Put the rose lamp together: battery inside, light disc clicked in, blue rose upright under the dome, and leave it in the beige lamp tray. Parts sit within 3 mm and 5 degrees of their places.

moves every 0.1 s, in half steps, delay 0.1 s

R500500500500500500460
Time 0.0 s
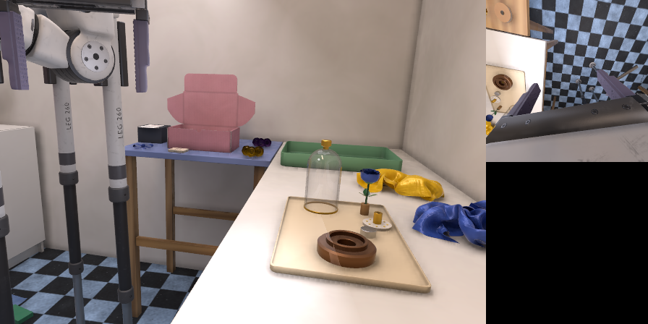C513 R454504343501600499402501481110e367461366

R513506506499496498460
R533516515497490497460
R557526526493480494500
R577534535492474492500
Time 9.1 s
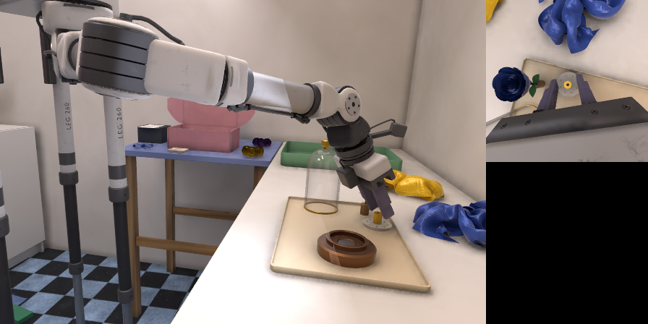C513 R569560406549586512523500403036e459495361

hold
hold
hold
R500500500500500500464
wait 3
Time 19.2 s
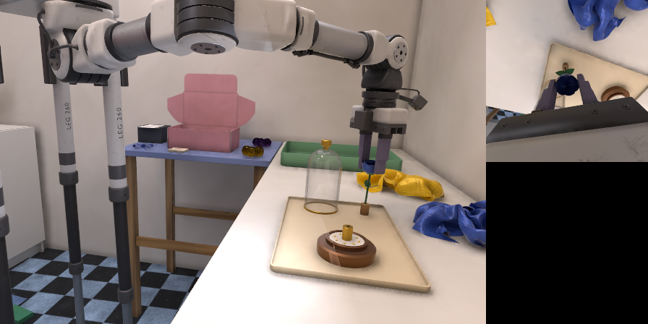C513 R567541420500600500532500405039e484476384

R456470418498504499500
R451478406
R447482403500504500500
R446484402500504500500
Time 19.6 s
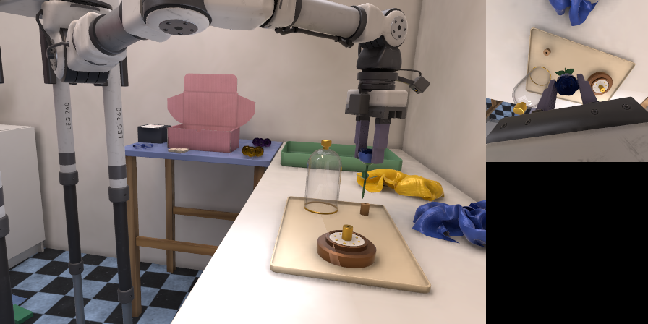C513 R558533404501600499530499404039e473471373

R446484402
R450484408498502499500
R458484418498504499500
R467492439
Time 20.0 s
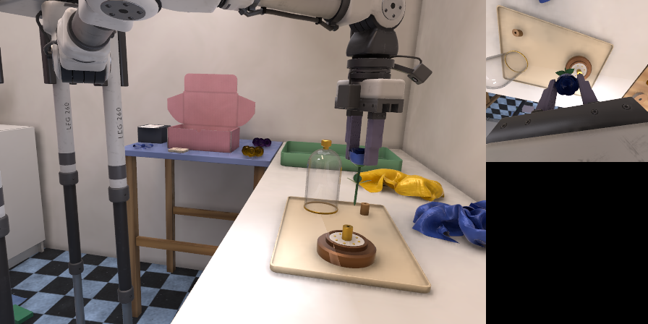C513 R547530384501600499528498404039e458469363

R479504463
R490508483
hold
R500502500
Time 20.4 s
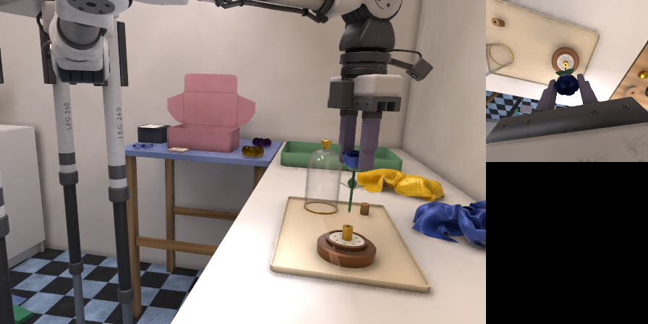C513 R542530375501600498526498404039e452469360

hold
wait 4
R501508502498500499500
R501518504496500499500
R501522504496500499500
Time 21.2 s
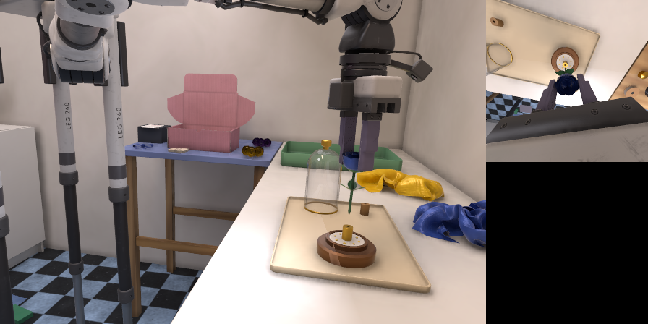C513 R542530375501600498526497404039e452469360

R499518502
R499510502498500499500
hold
hold
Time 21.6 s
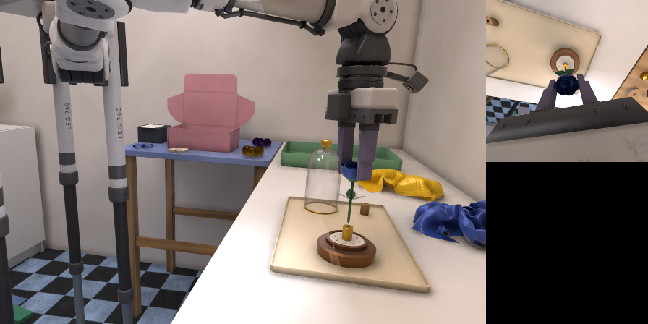C513 R542534375502600496526495404039e452470360

hold
R501506498500500500509
R501514498500500500509
R500518500500500500509
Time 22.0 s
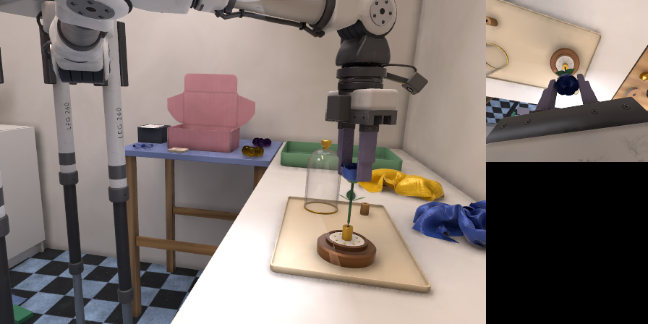C513 R542535375502600495526495404039e452470360

R499518502500500500509
R499516502500500500509
R499514502500500500509
R499510502500500500509
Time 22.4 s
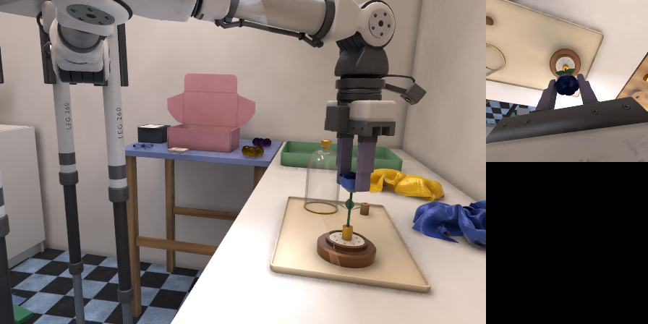C513 R542539375502600495526495404039e452472359

R500506500500500500509
R500502500500500500509
hold
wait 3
R499502502
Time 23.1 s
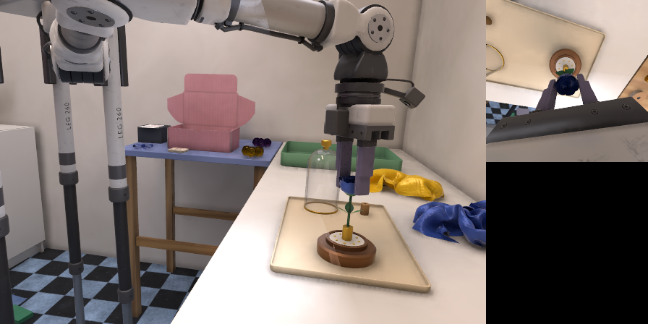C513 R542540375502600495526495404039e452472359

R499504502
R499506502502500501509
R499506502502500501509
R499504502500500500509
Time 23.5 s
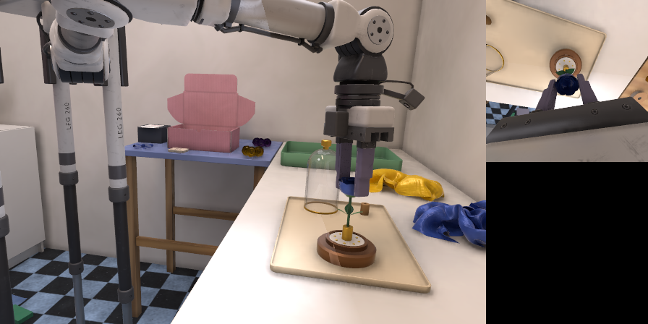C513 R542540376502600495526495404039e452473359

hold
hold
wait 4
R500502500502500501513
hold
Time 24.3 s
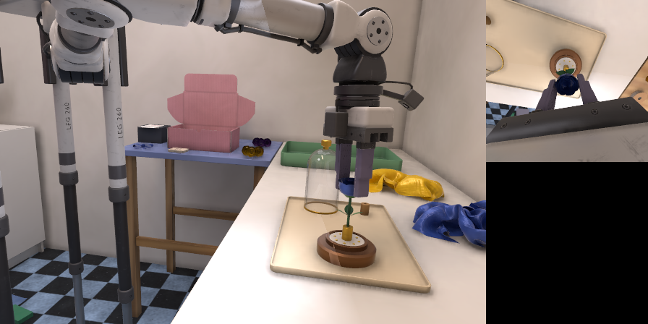C513 R542541376502600495526494404039e452473359

hold
hold
hold
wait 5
R500474500
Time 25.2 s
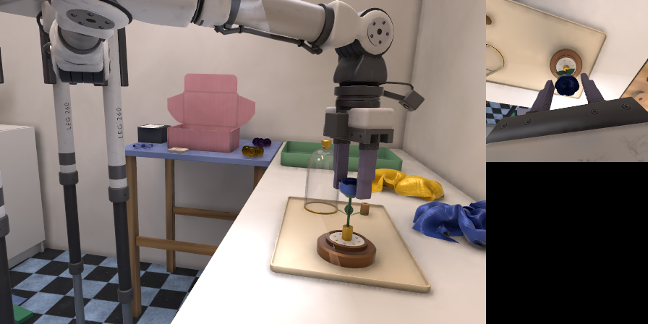C513 R542541376502600496526495404052e452473359

R499448504500502500492
R501426513500506494500
R503418526502510486500
R505422551504516478500
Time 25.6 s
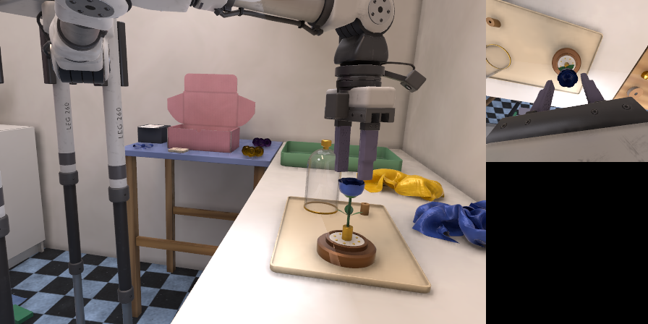C513 R542532377503600496524495403052e451468360

R504438576505520474500
R503464598505518474500
R502488608505518474500
R503498613507518475500
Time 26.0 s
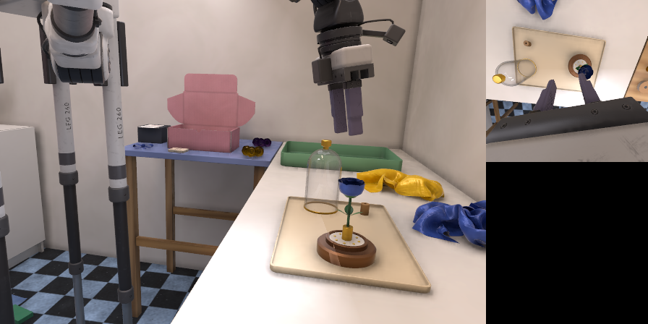C513 R543518392520598497511494401044e447461360

R503500613506518477500
R503502611504518476500e529514508
R503506604504518476500e539524510
R503516582505514481500
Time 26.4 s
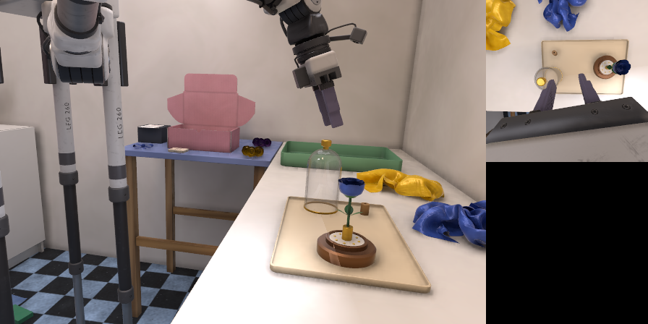C513 R544518415537593496497497400044e450460362

R501520556504510486500
R498514529502506492500
R499504510
hold
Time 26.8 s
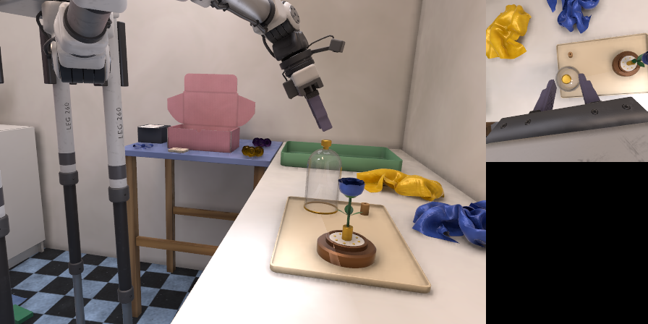C513 R544521428547588494489500401044e456462364

hold
hold
R502522501
R501542502
R501546502
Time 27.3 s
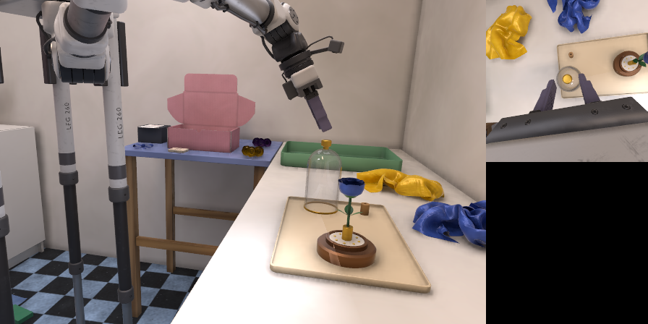C513 R544523429547588495488500401044e456462364

R499536502
R500522500
hold
hold
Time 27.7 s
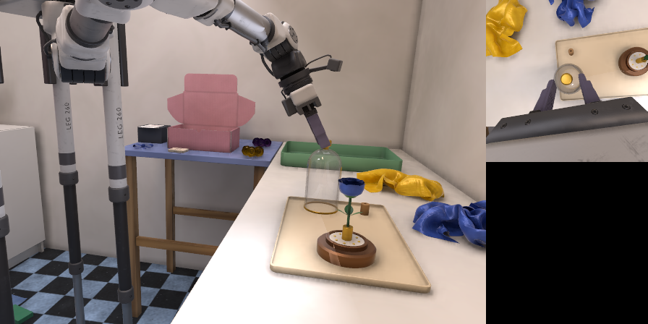C513 R544531429547588495489500401044e458466364

hold
R500500500500500500460
R500500500500500500460
R500500500500500500460
hold
R500500500500500500472
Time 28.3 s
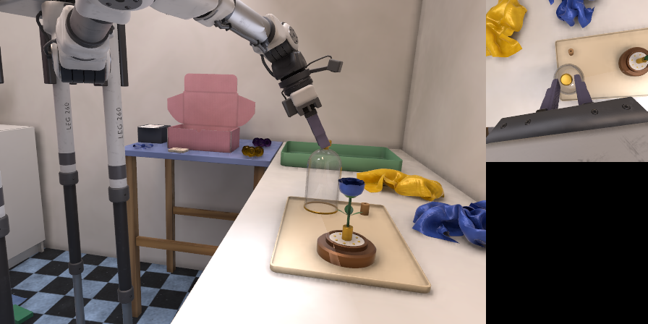C513 R544531429547588495489500401022e458466364

hold
R498488499
R498466499
R499446496
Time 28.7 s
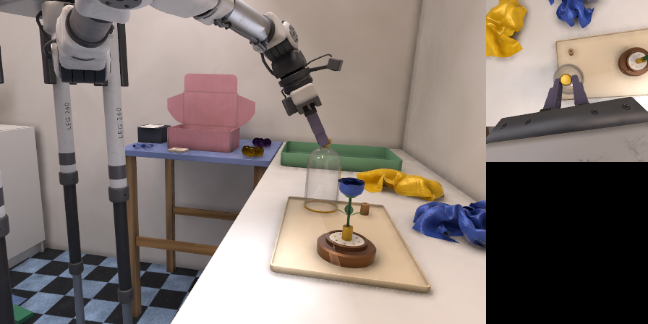C513 R544529429547588495489500401020e458466364

R501436488
R500434471
R497430449
R495430432
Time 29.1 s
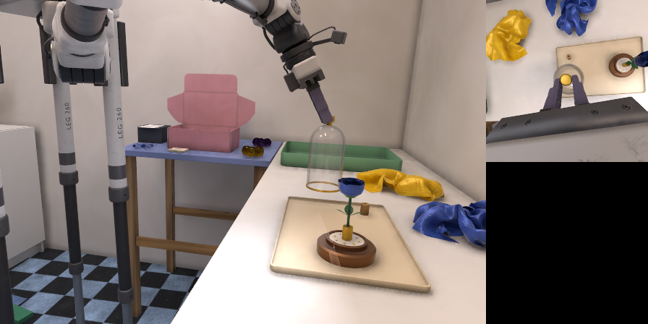C513 R544516425547588495489500401020e454460364

R498430425
R497436420
R496444414
R496454408
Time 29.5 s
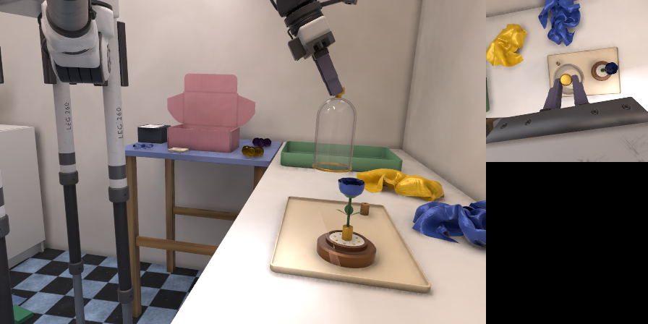C513 R543502409547588495489500401020e443457360

R497466404
R497478404
R495488403
R496496414
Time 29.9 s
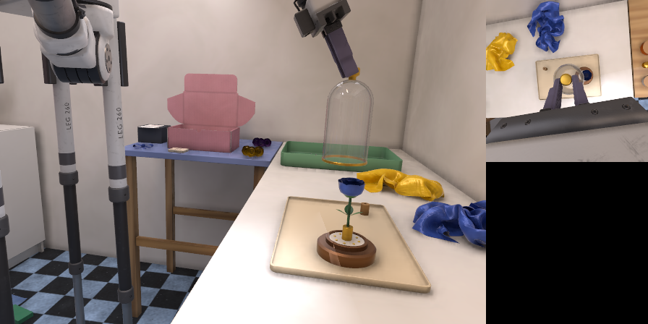C513 R542495388547588495489500401020e433459356

R497500433
R498500460
R498500483
hold
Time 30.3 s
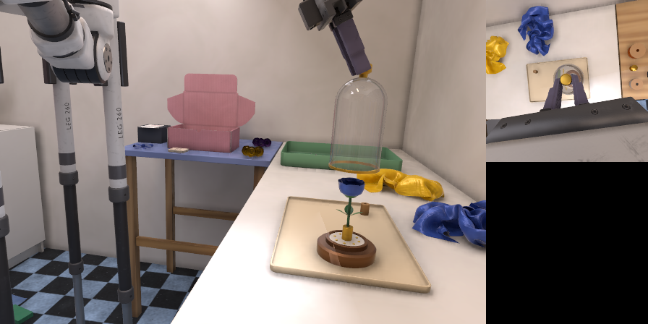C513 R541495376547588495489500401020e428461354

R500500500
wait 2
R500520500
R500544500
R500564500
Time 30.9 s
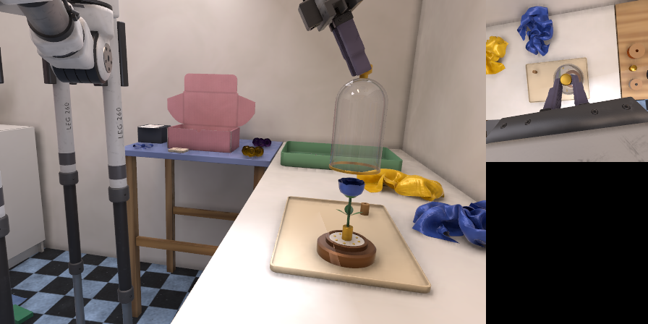C513 R541496376547588494488500401020e428462354

R500572500
R499576502
R500572500
R500560500
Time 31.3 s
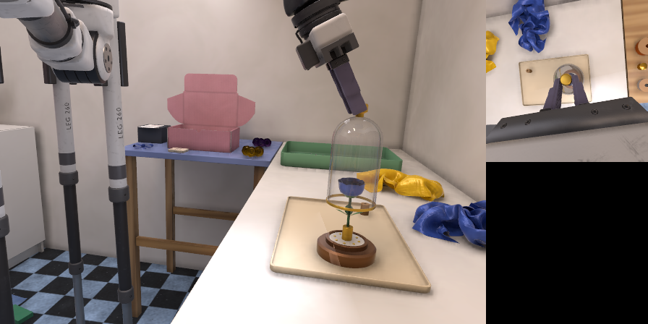C513 R541511376547588494488500401020e428469352

R498544499
R498530499
R500518500
R500508500
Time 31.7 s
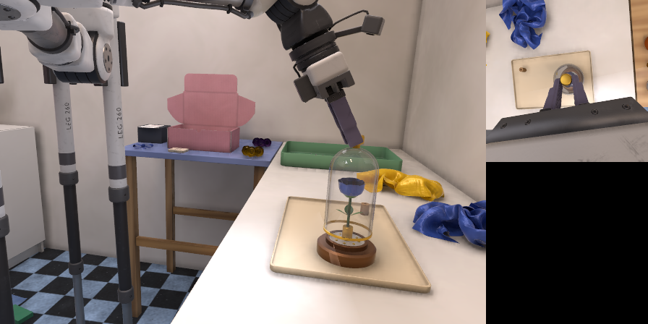C513 R541521376547588495488500401020e427473351

hold
hold
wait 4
R501500498
hold
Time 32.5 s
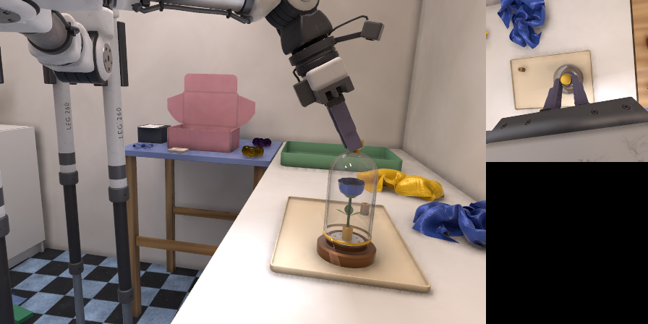C513 R541523376547588495488500401020e427474351

hold
R502500501
hold
R500500500
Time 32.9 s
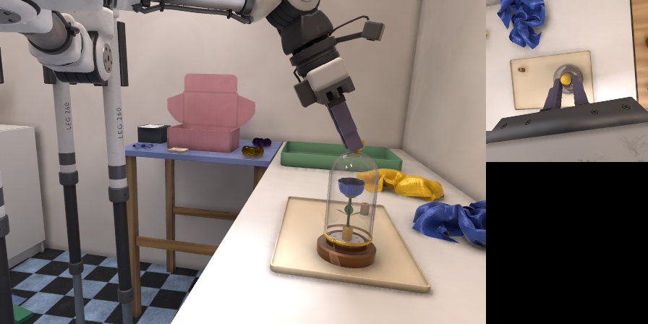C513 R541523376547588495488500401020e427474351

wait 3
R500502500
R500504500
R500506500
R500506500
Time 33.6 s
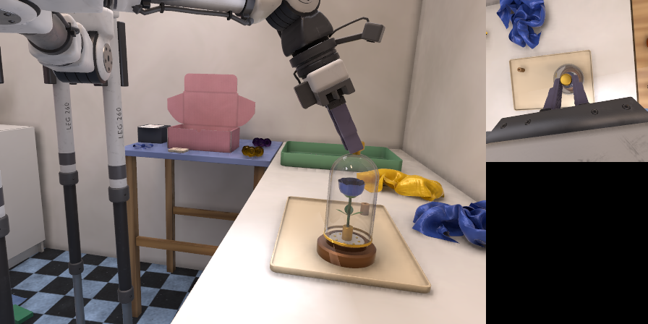C513 R541523376547588495488500401020e427474351

R500506500
R498506499
R498506499
R500506500
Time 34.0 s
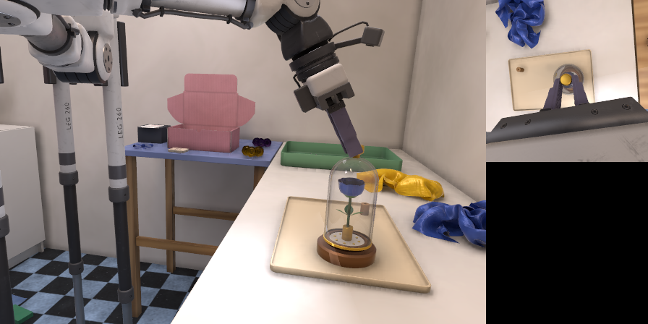C513 R541525376547588495489500401020e427475351

R500506500
R500504500
R500502500
hold
hold
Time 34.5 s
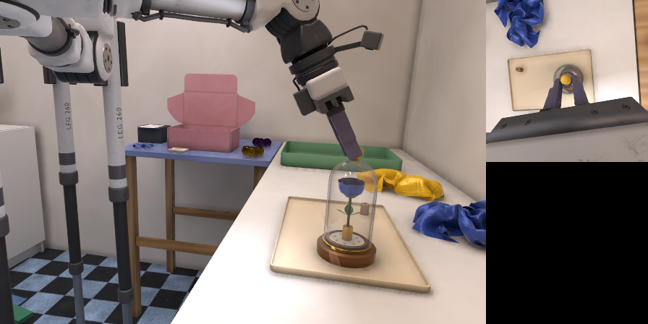C513 R541526376547588495488500401020e427475351

R500502500500500500522
hold
hold
hold
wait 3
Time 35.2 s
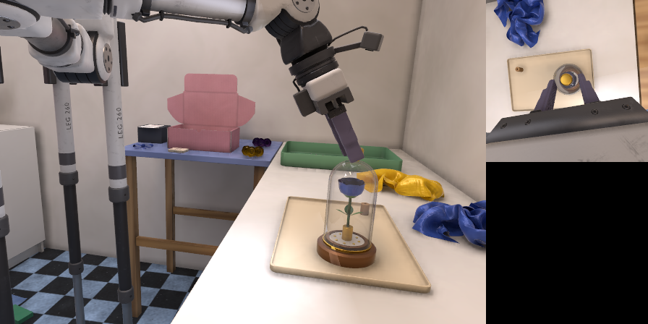C513 R541526376547588495489500401042e427476351

hold
R498490499
R494472500
R481458501
R465452505
R450450507500500500528
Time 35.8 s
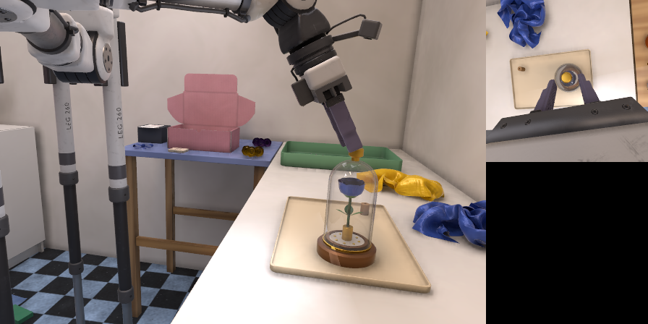C513 R540521376547588495488500401042e426473351

R438446506
R440452507
R451462505
R470478502
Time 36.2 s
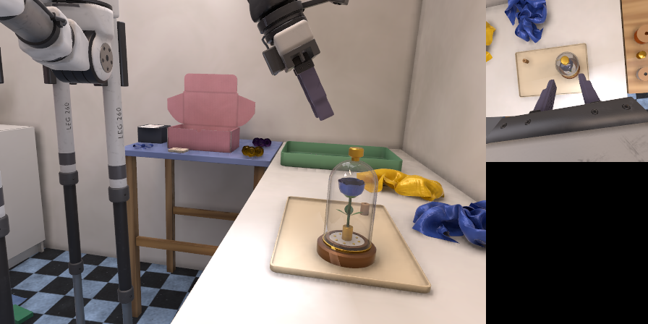C513 R528510377547588494488500401051e415468351

R487492501
hold
hold
hold
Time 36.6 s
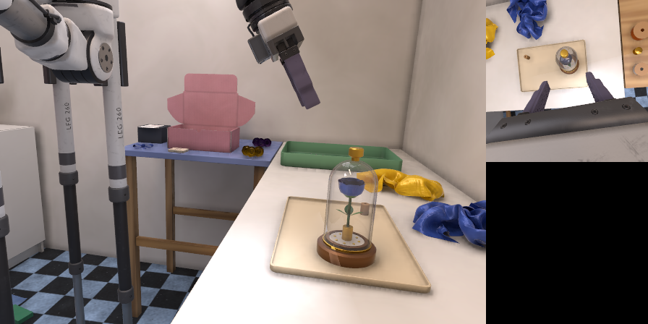C513 R524507378547588494488500401070e411467351

hold
hold
hold
hold
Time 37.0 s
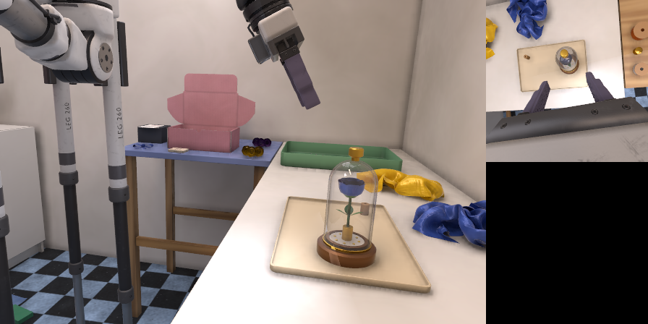C513 R524507378547588495488500401070e411467351

hold
hold
hold
hold
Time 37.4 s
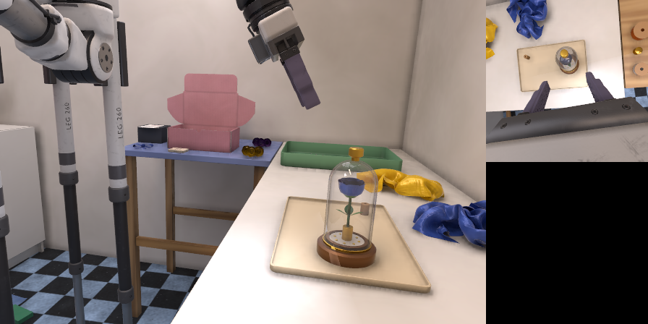C513 R524507378547588495488500401070e411467351

done
